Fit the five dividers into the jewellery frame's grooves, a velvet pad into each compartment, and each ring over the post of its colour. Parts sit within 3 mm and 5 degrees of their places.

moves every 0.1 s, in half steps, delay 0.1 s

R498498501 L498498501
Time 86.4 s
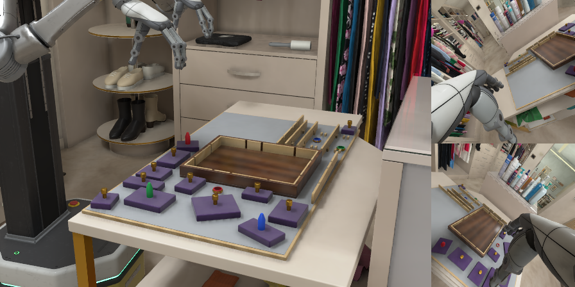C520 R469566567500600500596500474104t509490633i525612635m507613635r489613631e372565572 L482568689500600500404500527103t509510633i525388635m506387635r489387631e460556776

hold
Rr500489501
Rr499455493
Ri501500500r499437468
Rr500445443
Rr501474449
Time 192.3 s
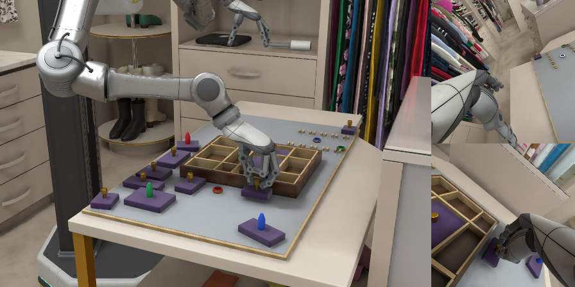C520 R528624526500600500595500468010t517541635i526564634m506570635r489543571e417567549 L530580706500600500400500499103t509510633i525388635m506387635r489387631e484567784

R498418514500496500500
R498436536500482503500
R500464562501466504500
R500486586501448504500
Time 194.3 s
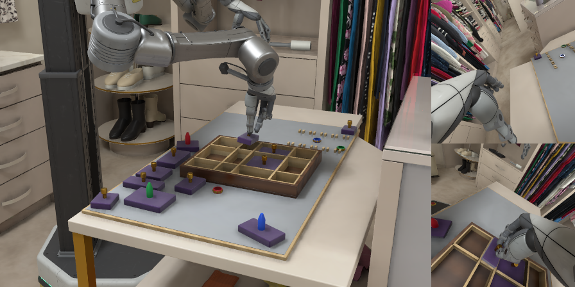C520 R528617590485599497535509593010t517541635i526564634m506570635r489543571e450549537 L530580706500600500400500499103t509510633i525388635m506387635r489387631e484567784

hold
hold
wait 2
R498500501502498499500
R500504503503494498500
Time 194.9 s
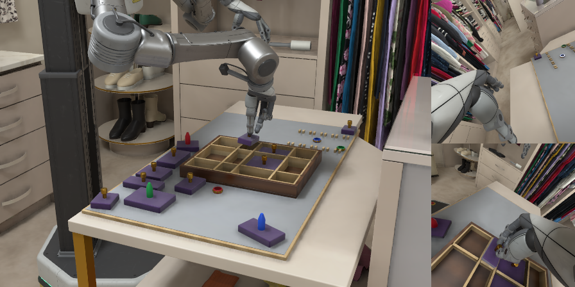C520 R529617590485599497535508593010t517541635i526564634m506570635r489543571e450550538 L530580706500600500400500499103t509510633i525388635m506387635r489387631e484567784

R501506504503494498500
R500506503
R500504503500498500500
R503502505
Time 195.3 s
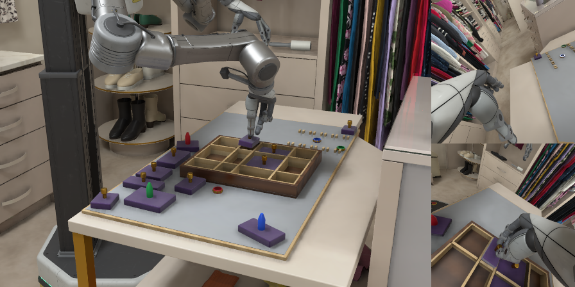C520 R529619591486599498532506594010t517541635i526564634m506570635r489543571e450551538 L530580706500600500400500499103t509510633i525388635m506387635r489387631e484567784

R506500505
R500504503501500492500
R493506500502500486500
R487506499503500483500
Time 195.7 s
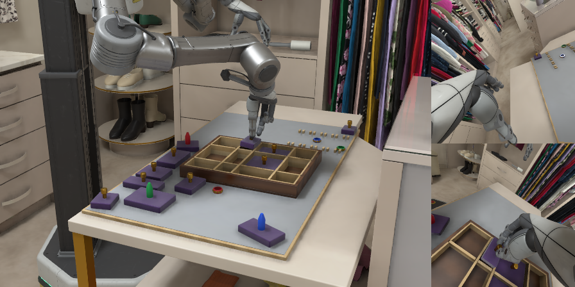C520 R530620591489599499532505595010t517541635i526564634m506570635r489543571e450551539 L530580706500600500400500499103t509510633i525388635m506387635r489387631e484567784

R490506500504500485500
R490510500504500488500
R493510500502500489500
R496508501
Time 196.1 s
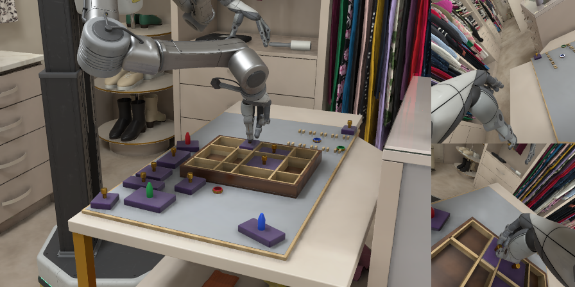C520 R528622591499600501532499595010t517541635i526564634m506570635r489543571e444553538 L530580706500600500400500499103t509510633i525388635m506387635r489387631e484567784

R497508502
R498510501
R498510501
R498510501
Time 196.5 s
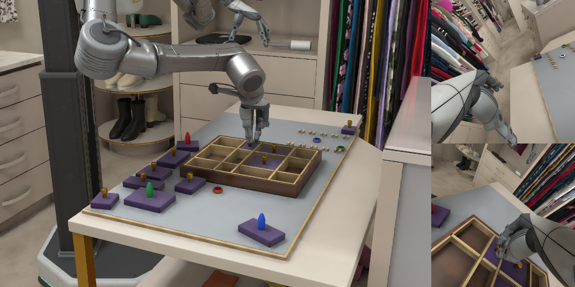C520 R528624591501600501532498595010t517541635i526564634m506570635r489543571e442554539 L530580706500600500400500499103t509510633i525388635m506387635r489387631e484567784

R498508501
hold
hold
Rt500501499
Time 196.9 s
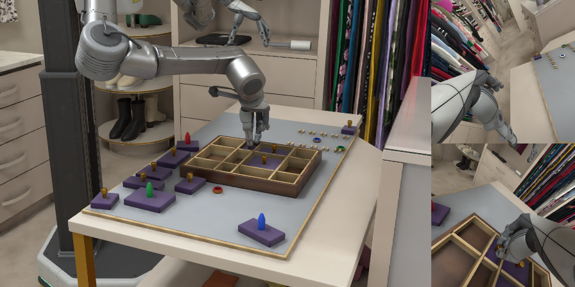C520 R528626591501600501532498595010t517541635i526564634m506570635r489543571e442555539 L530580706500600500400500499103t509510633i525388635m506387635r489387631e484567784

Rt500501500i499495499
Rt500501500i500501500
Rt500501500m500501500
Ri500502500
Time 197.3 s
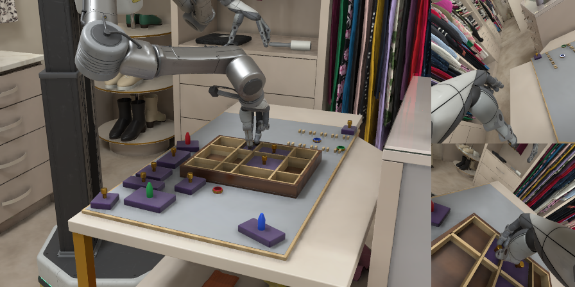C520 R528626591501600501532499595012t516539636i526564635m506570635r489543571e442555539 L530580706500600500400500499103t509510633i525388635m506387635r489387631e484567784

Rt500500499i500501500m500502500
Rt500499499i500502500m500503500
Rt499494499i500506500m500506500
Rt499491499i500507500
Ri500505501m500502500
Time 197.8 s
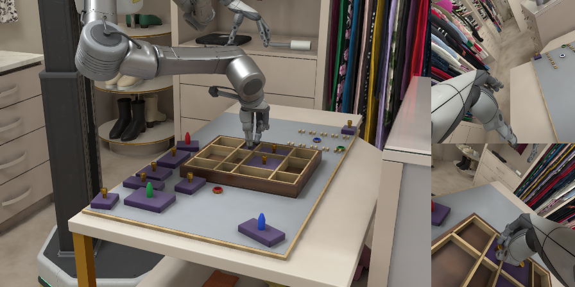C520 R528626591501600501532499595017t516538635i526568635m507574635r489543571e442555539 L530580706500600500400500499103t509510633i525388635m506387635r489387631e484567784

Rm500499500
Rt500499500i500499500m500498500
Ri500498500m500497500
Rm500497500
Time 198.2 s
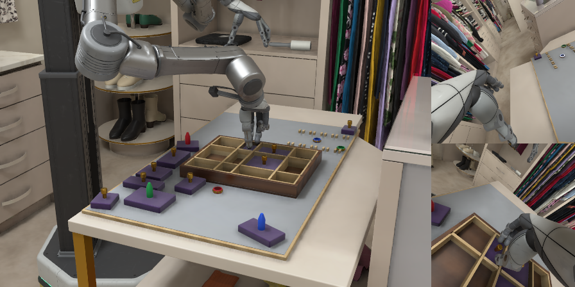C520 R528626591501600501532499595027t515530634i526572635m507575635r489543571e442555539 L530580706500600500400500499103t509510633i525388635m506387635r489387631e484567784

Rm500497500
Rm500497500
hold
R501488504
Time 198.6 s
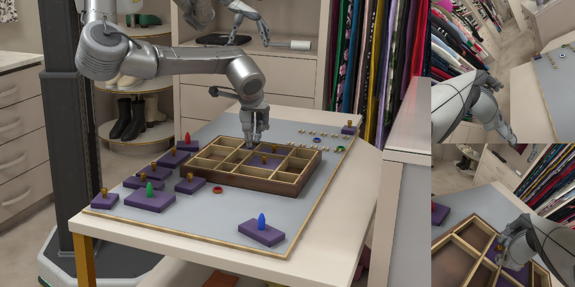C520 R528626591501600501532498595025t515530634i526571635m506571635r489543571e442555539 L530580706500600500400500499103t509510633i525388635m506387635r489387631e484567784

R502470506500502500500
R522458517500510500500
R548460532500522500500
R577468553500536500500
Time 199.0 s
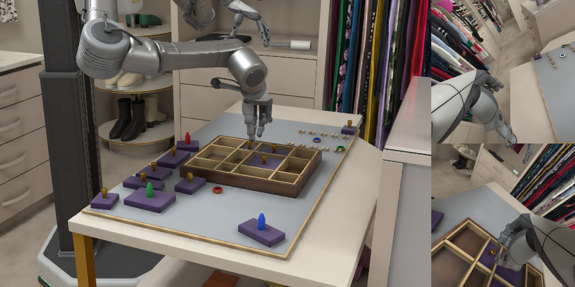C520 R532620593501600501537498593024t515530634i526571635m506571635r489543571e443553539 L530580706500600500400500499103t509510633i525388635m506387635r489387631e484567784

R597478564500550500500
R605484572500562500500e561574579
R609488574500568500500e562586601
R609492574499574498500
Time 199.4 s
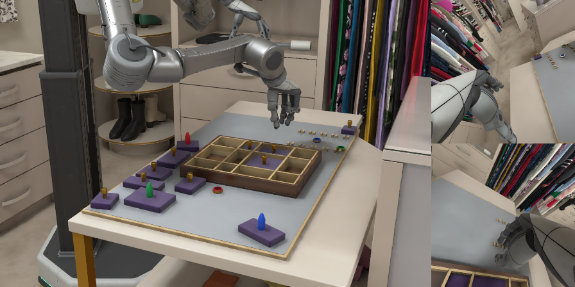C520 R552616606500600501569499573024t515530634i526571635m506571635r489543571e454563549 L530580706500600500400500499103t509510633i525388635m506387635r489387631e484567784

R609496574499576498500
R609498577498576497500
R609500577498576497500
R608502576496572498500
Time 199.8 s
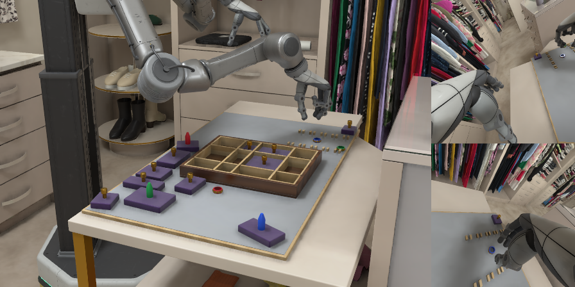C520 R575616621500600501596500527024t515530634i526571635m506571635r489543571e469578575 L530580706500600500400500499103t509510633i525388635m506387635r489387631e484567784

R609502574497568500500
R600506571497558500500e594470629
R587508563496546498500e591448587
R563512544496532498500e572448550
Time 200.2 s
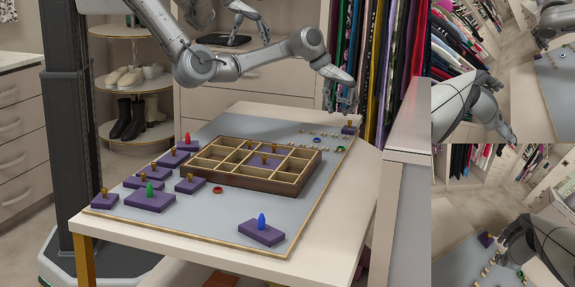C520 R597617636499600501598501482024t515530634i526571635m506571635r489543571e489578605 L530580706500600500400500499103t509510633i525388635m506387635r489387631e484567784

R537514521498518497500e545464525
R516516508500508497500e520482515
R505508504e511490509
R501502502
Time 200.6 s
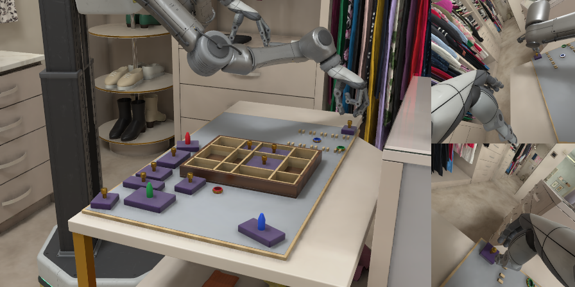C520 R605620641500600500596500470024t515530634i526571635m506571635r489543571e499570612 L530580706500600500400500499103t509510633i525388635m506387635r489387631e484567784

hold
hold
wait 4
R496500498
hold
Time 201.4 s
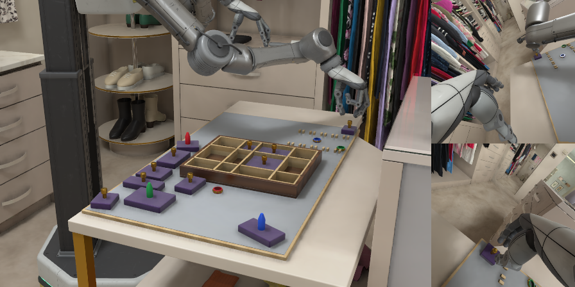C520 R605620641500600500596500471024t515530634i526571635m506571635r489543571e499570612 L530580706500600500400500499103t509510633i525388635m506387635r489387631e484567784

R498498497
hold
hold
hold
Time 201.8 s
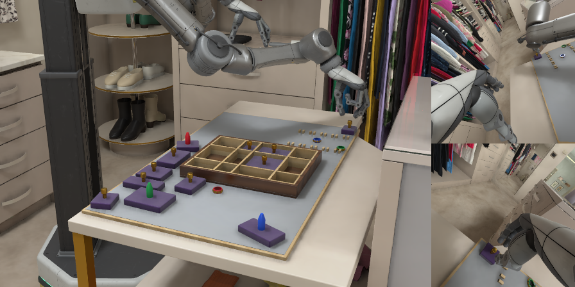C520 R605621640500600500596500471024t515530634i526571635m506571635r489543571e499570612 L530580706500600500400500499103t509510633i525388635m506387635r489387631e484567784

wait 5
R497514500i500499500m500499500
R497528500t500505499i499497499m500497499r500500499
R497532500t500501500i500499500m500499500r500500501
R499526498t500503500i500498500m500498500r500500499
